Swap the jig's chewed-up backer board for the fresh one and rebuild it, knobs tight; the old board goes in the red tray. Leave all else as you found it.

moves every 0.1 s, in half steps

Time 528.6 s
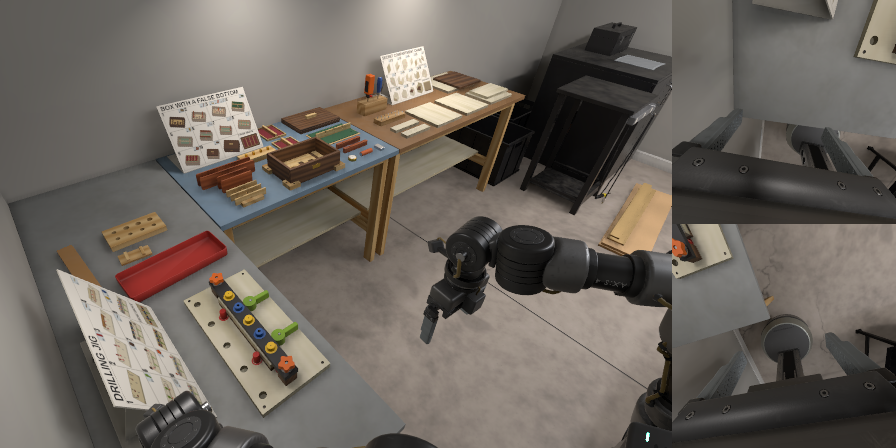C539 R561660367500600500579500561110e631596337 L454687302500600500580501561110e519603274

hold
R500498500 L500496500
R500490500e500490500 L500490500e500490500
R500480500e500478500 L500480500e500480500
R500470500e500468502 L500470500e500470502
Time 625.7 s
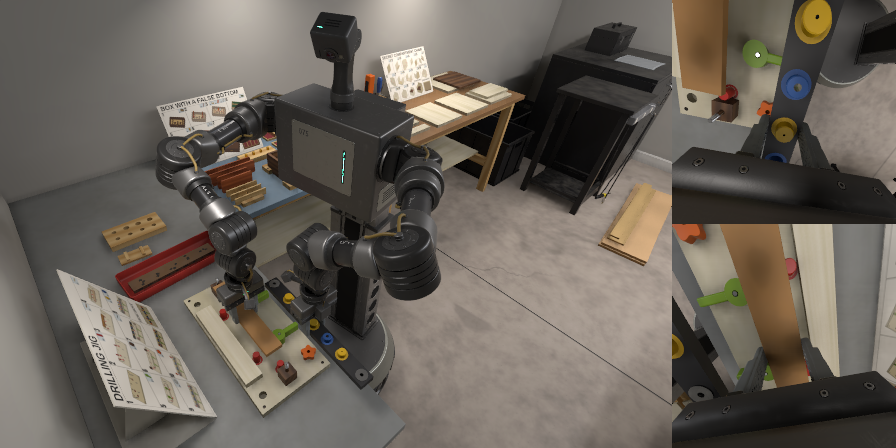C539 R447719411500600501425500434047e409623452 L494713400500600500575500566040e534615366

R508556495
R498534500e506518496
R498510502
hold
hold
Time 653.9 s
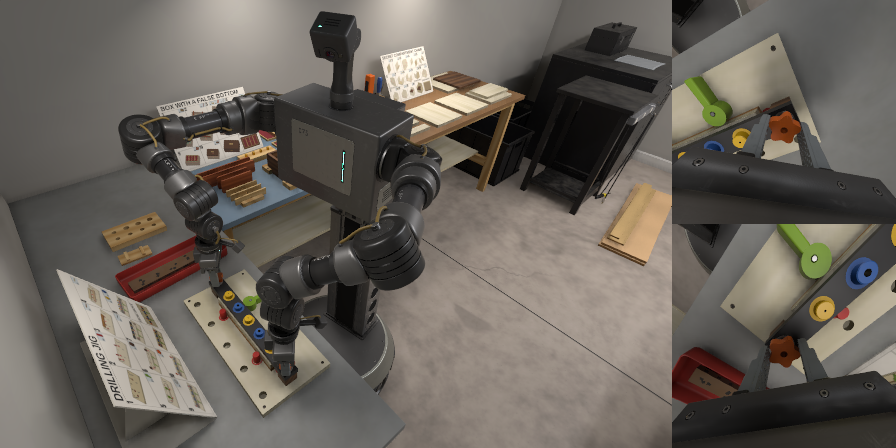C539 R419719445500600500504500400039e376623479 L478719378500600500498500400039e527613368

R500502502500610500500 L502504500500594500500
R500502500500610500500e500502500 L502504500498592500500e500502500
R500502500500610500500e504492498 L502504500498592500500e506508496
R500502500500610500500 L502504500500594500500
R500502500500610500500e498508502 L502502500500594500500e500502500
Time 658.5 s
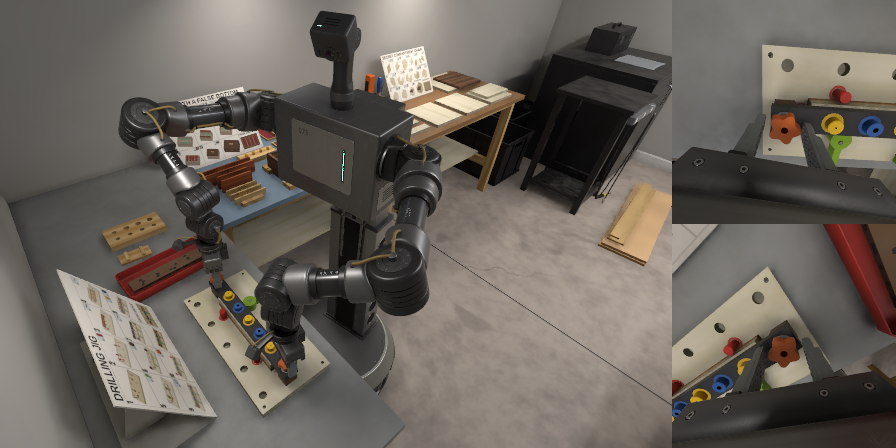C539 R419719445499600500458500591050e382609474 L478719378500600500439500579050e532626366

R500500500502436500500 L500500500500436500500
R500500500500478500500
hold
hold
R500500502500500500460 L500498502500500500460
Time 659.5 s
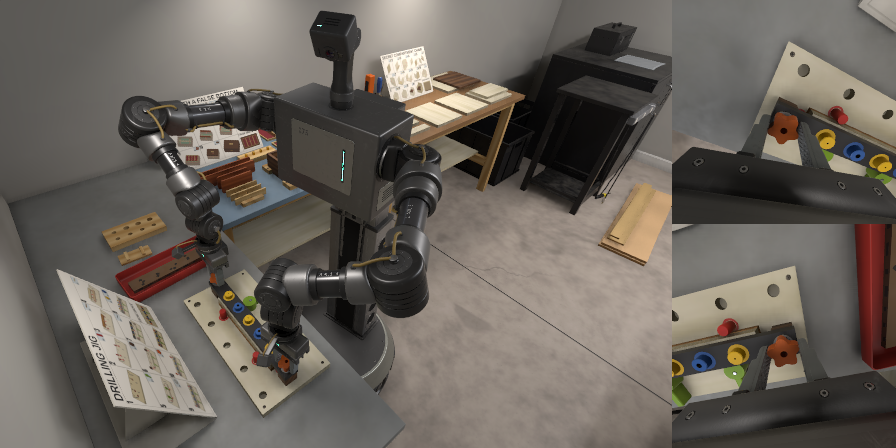C539 R419719445500600500435500576039e383608473 L478719378500600500420500560039e533628366

R500500500500586500500 L502500500500584500500
R500500500500604500500 L502500500500604500500e496482500
R500500500500606500500 L502500500500610500500
R500500500500606500500 L502500500500608500500
R500500500500608500500e494510506 L502500500500608500500e492480501
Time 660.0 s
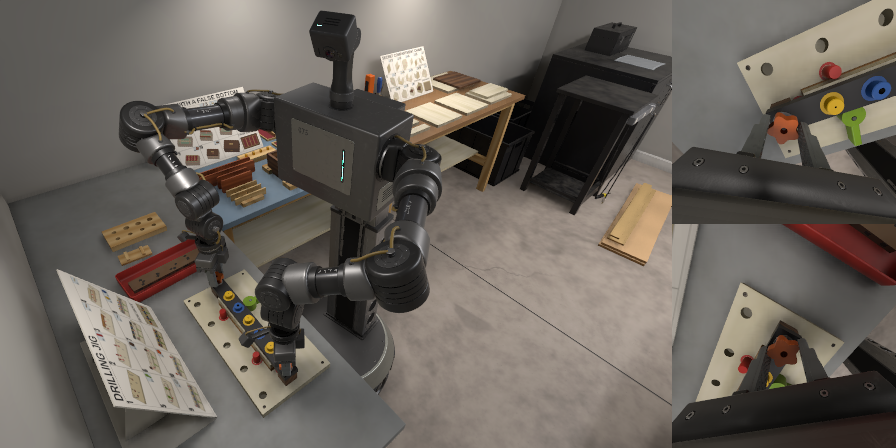C539 R419719445500600500521500598039e381613475 L478719378500600500498500600039e532624366

R500500502500608500500 L502500500500608500500
R500500502500606500500 L502500500500606500500
R500500502500606500500 L502500500498606500500e492480503
R500500502500606500500 L502500500498608500500
R500500502500608500500e494510506 L502500500498608500500
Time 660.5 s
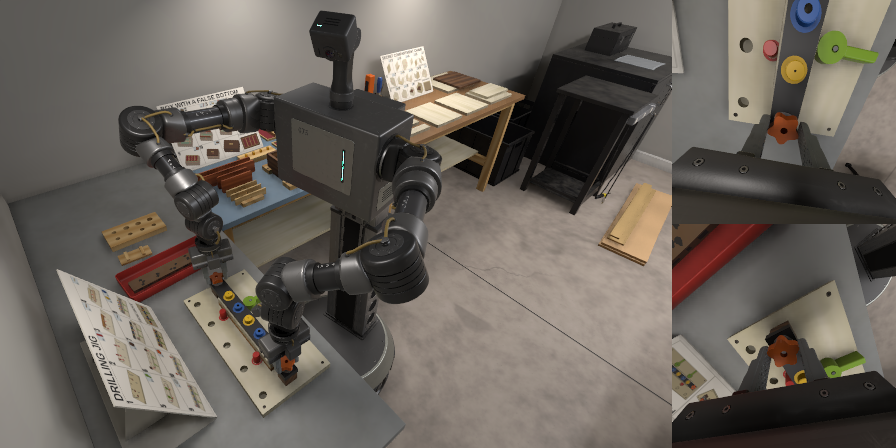C539 R419719445500600500594500535039e379616476 L478719378500600500584500554039e530619367

R500500502500608502500 L502500498498608500500
R500500502500608502500 L502500498498608500500
R500500502500606500500 L500500498498606500500e490478505
R500500502500608502500 L500500498498608500500
R500500502500606502500e498506502 L500500498498606500500e500494500
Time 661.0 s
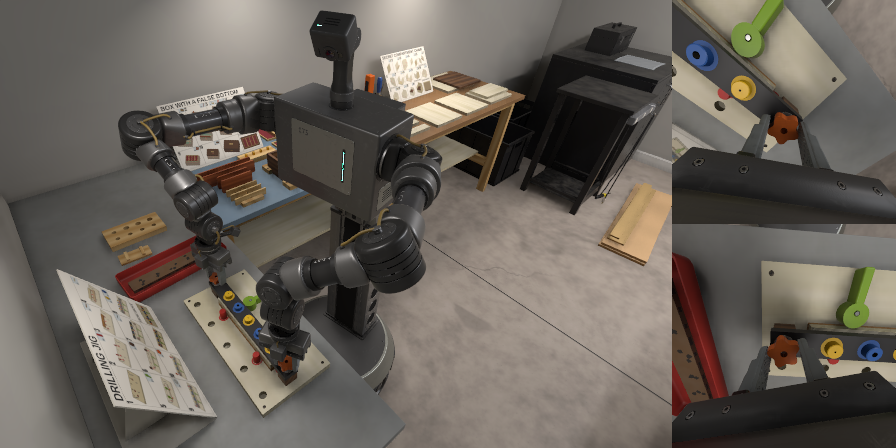C539 R419719445500600500585500447039e377620478 L478719378500600500594500467039e527614368

R500500502500606500500 L500500498498608500500
R500500502500608500500 L500500500498608500500
R500500502500608500500 L500500500498606500500e500500500
R500500502500606500500 L500500500500606500500
R500500500500608502500e500510502 L500500500500608500500e506506496
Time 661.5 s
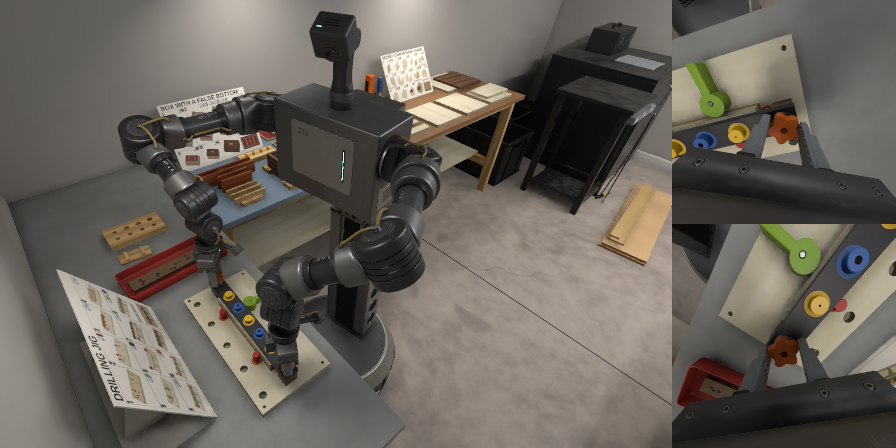C539 R419719445500600500491500400039e376624479 L478719378500600500513500401039e527613368

R500500500500608500500 L500500500498608502500
R500500500500608500500e502496498 L500500500500610502500e502496500
R500500500500606502500e504484494 L500500500500608500500e500500500
R500500500500608500500 L500500500498608500500
R500500500500608500500 L500500500498608500500e500498500
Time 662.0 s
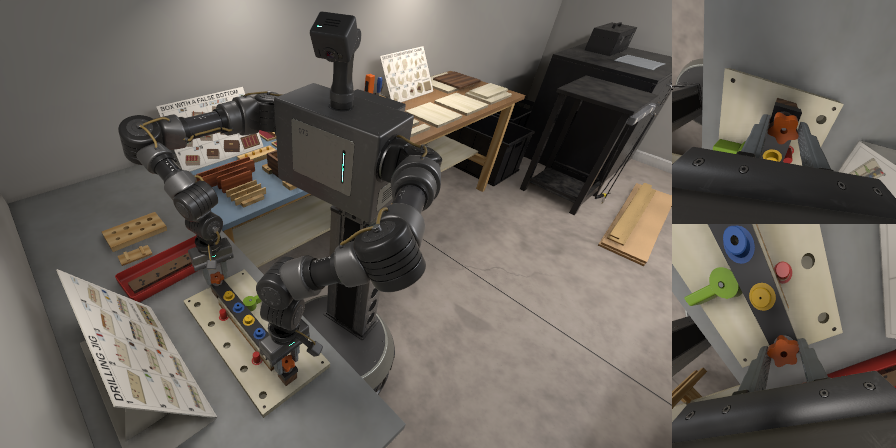C539 R419719445500600500410500456039e376624479 L478719378500600500422500437039e527613368

R500500500500606502500 L500500500498606500500e502506498
R500500500500600502500 L500500500500600500500
R500500500500562500500 L500500500500562500500
R500500500500524500500
L500500500500504500500
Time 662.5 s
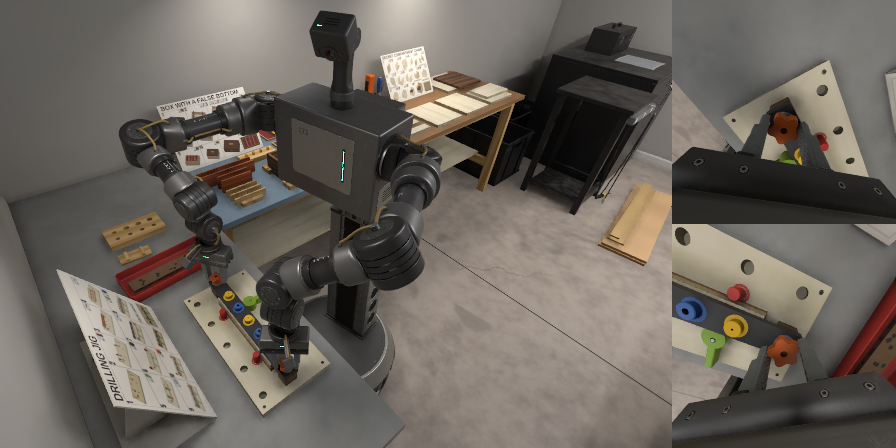C539 R419719445500600500402500522039e376627480 L478719378500600500400500500039e527613368

hold
hold
R500500500500500502511 L500500500500500500511
hold
hold
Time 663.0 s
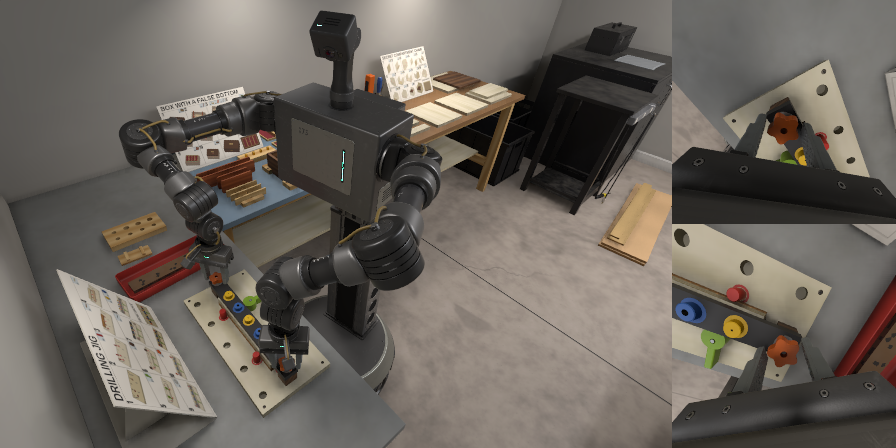C539 R419719445499600500402499522050e376627479 L478720378500600500400500500050e527613368

hold
R500498502500492500500 L500500500500492500500
R500498502500460500500e500490498 L500500500500454500500
R500500500500424500500 L500498500500414500500
R502500498500408500500 L502500500500398500500
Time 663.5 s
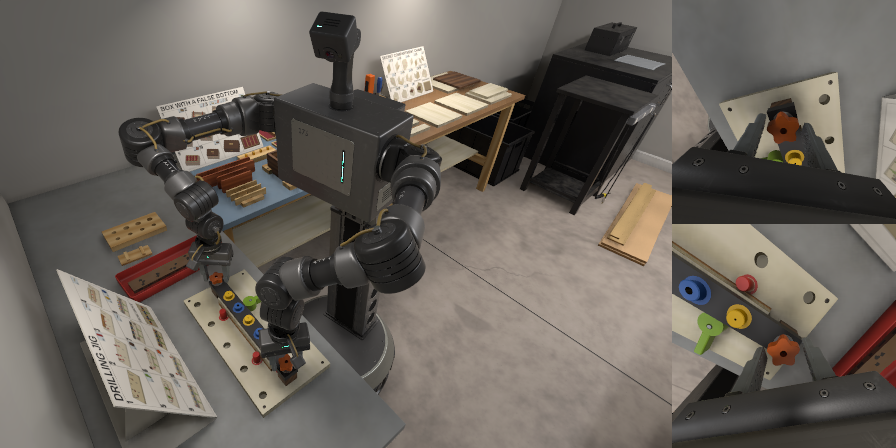C539 R419719445499600500400499492050e376625479 L478719377500600500406500467050e528615368

R500500500500406500500e502488498 L502500500500394500500e510514495
R500500500500406500500 L500500500500394500500
R500500500502406500500 L500500502500394500500
R500500500502404500500e507484492 L500500502500392500500
R500498500500404500500 L500500500500392500500
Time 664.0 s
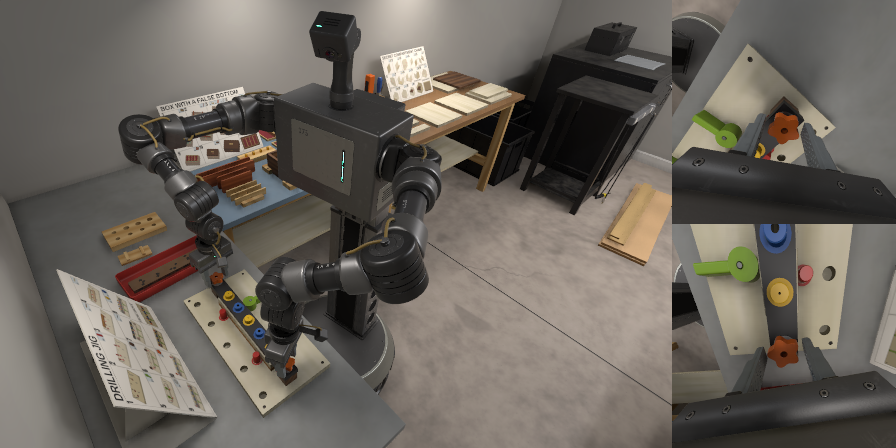C539 R419719445499600500444500417050e377622478 L478719378500600500477500403050e530620367

R500498502500406500500 L500500498500394500500
R500500502500404500500 L500500500498392500500e504516498
R500500500500404500500 L500500502500392500500
R500500500500406500500e509484493 L500500502500394500500
R500500500502406500500 L500500500500394500500
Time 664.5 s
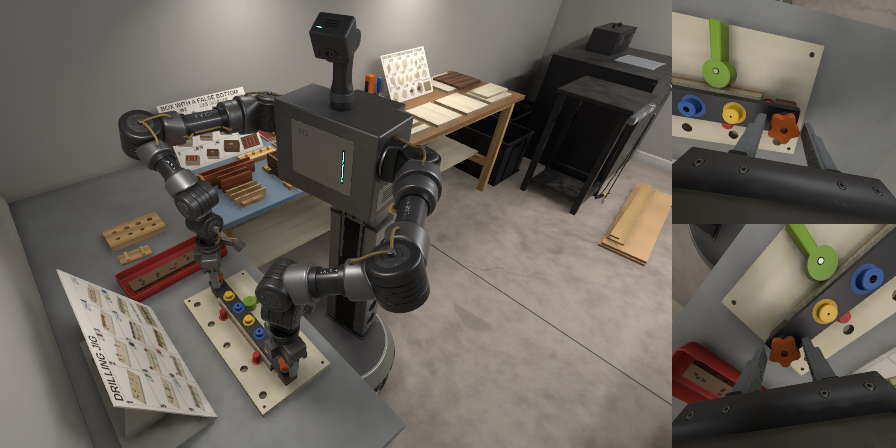C539 R419719445499600500529500404050e378618477 L478719378500600500570500429050e532625366

R500500500500406500500 L500500500500394500500e502510500
R500500500500404500500e500496500 L500500500500392500500e498494500
R500500500500404500500e504488496 L498500500500394500500
R500500502500404500500 L500500502500392500500
R500498500500406500500 L500498500500392500500e498496500
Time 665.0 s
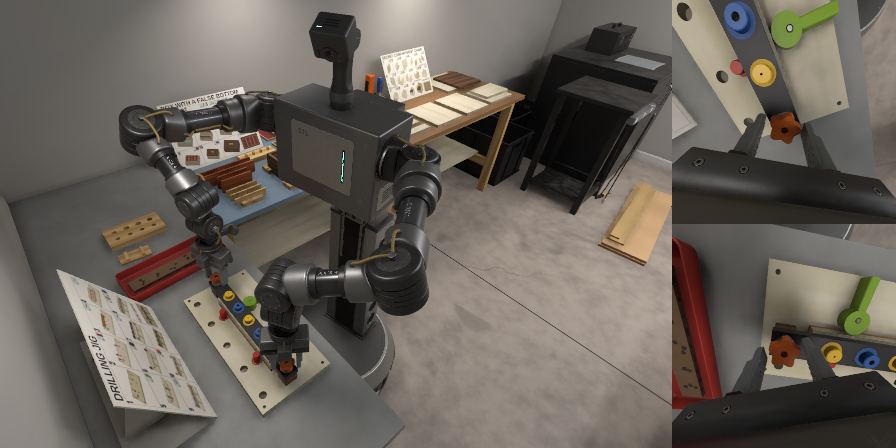C539 R419719445499600500593500464050e379615476 L478719378500600500598500522050e533627366

R502500500502406500500 L502502500500394500500e496490502
R500498500500406500500 L500498500500394500500
R500500500500404500500e500496500 L500500500500392500500e500496500
R500500500500404500500e506488496 L500500500500392500500
R500498500500406500500 L500498500500394500500e502504500
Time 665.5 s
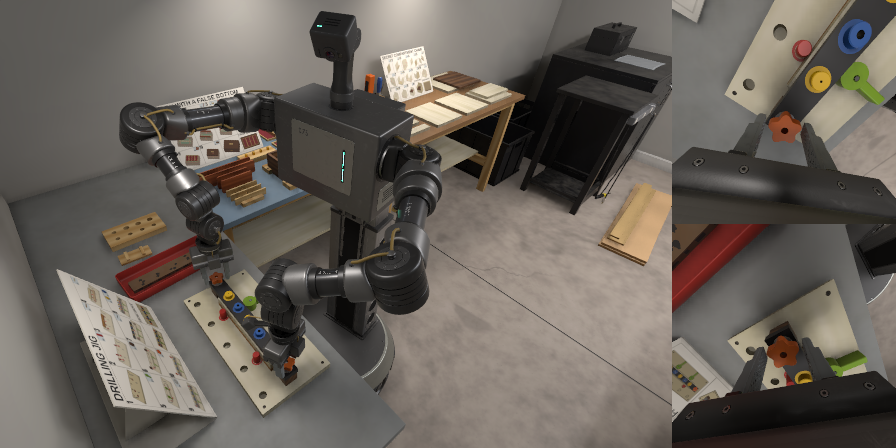C539 R419719445499600500587501550050e381612475 L478720378500600500534500594050e532626366

R500498500502404500500e498502502 L502500500500392502500e500496500
R500502500502404500500 L502500500500392502500
R500502502500406500500 L500500502502392500500e500508498
R498498500500406500500 L498498500502394500500
R500500500502410500500e494508504 L500500500500400500500
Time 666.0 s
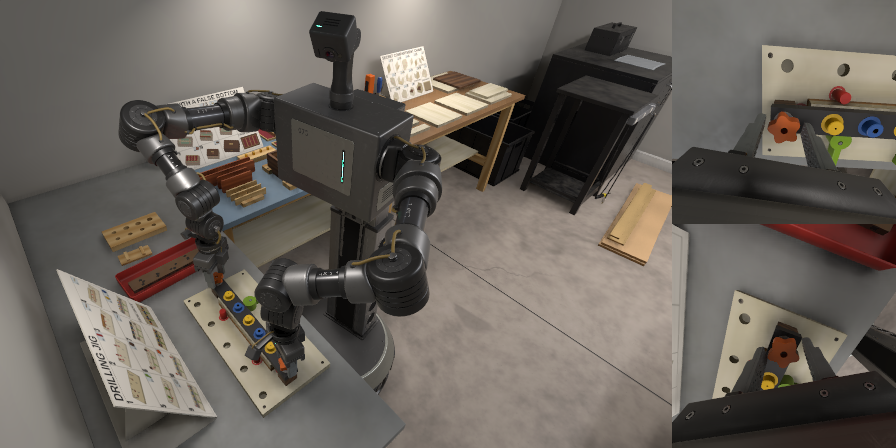C539 R419719445499600500516500599050e381611474 L478719378500600500439500579050e533627366

R502500500500444500500 L502500500500436500500
R500500500500480500500
hold
L500500500500500500500
hold
R502500500500500500460 L500500500500500500460
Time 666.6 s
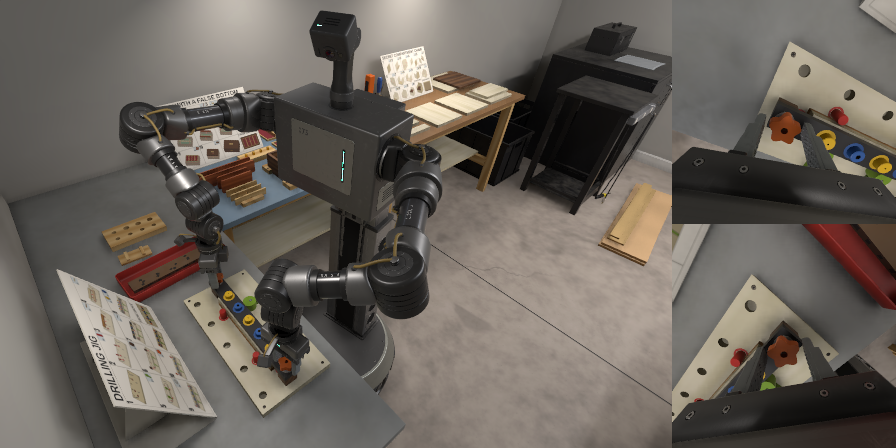C539 R419719445499600500490500600050e381613475 L478719377500600500419500559050e533628366

R500500502500500500460 L500500502500500500460
R500500502500500500460 L500500502500500500460
R500500500500502500460 L502500500500500500460
R500500500500508500500 L502500500500508500500
R500500500500540500500 L502500500500546500500
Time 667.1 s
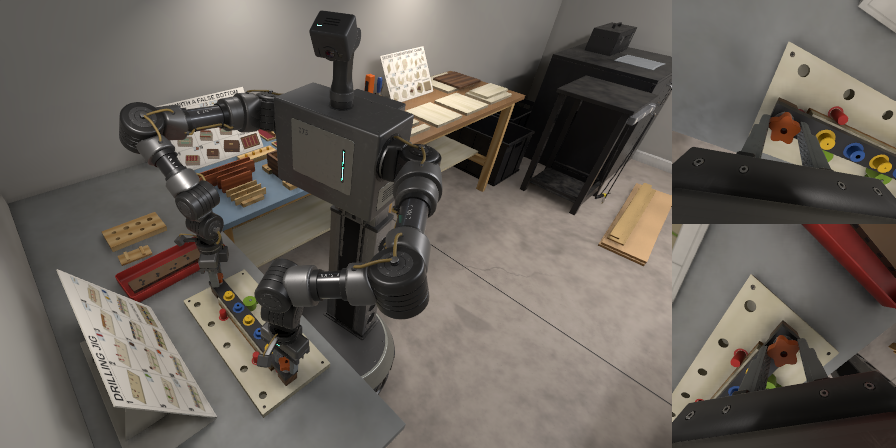C539 R419719445499600500491500600039e381613475 L478719378500600500419500559039e533628366

R500500500500576500500 L502500500500586500500
R500500500498592500500 L502500500500604500500e494478500
R500500502498594500500 L502500500500608500500
R500500502498594500500 L502500500498606500500
R500500502498596500500 L502500500498608500500
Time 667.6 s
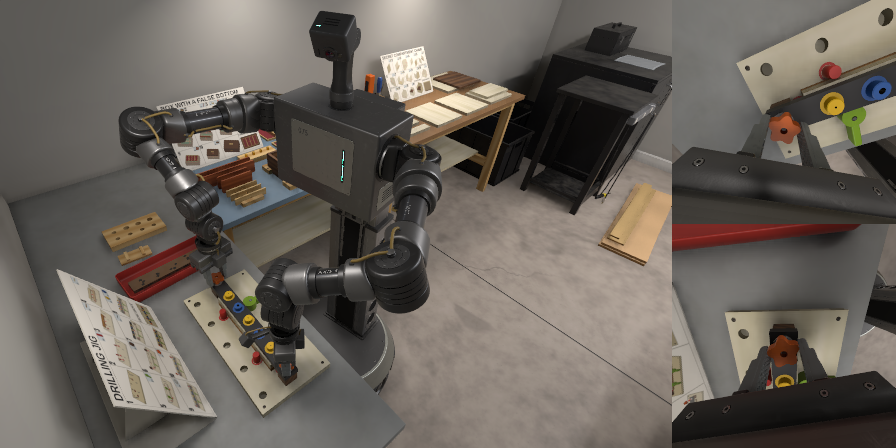C539 R419719445500600500567500574039e379617476 L478719378500600500499500600039e532624366

R500500502500594500500 L502500500498606500500e494480502
R500500502500596500500 L502500500498608500500
R500500502500596502500e500506500 L502500498498610500500
R500500502500596502500 L502500498498608500500
R500500502500596500500 L502500498498606500500e488476505
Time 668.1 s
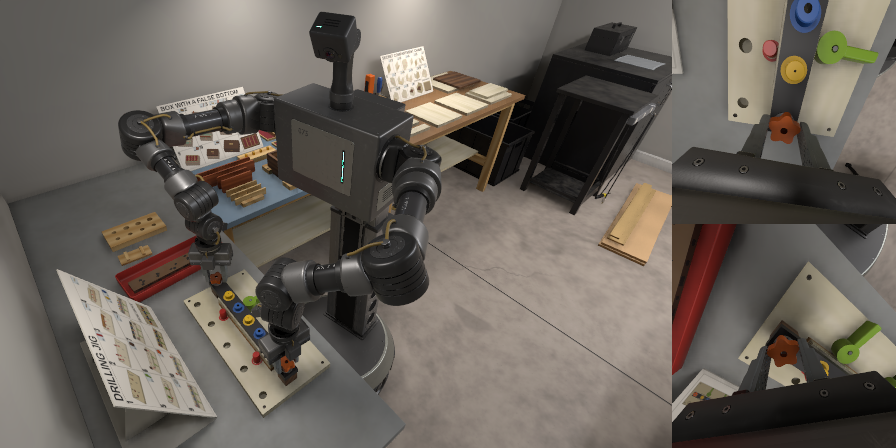C539 R419719445500600500600500494039e377620478 L478720378500600501584500554039e530620367

R500500502500596502500 L502500498498608500500
R500500502500594502500 L500500498498606500500
R500500502500594502500 L500500498498608500500
R500500502500596500500 L500500498498608502500
R500500502500596500500e500506500 L500500498498606502500e498492502
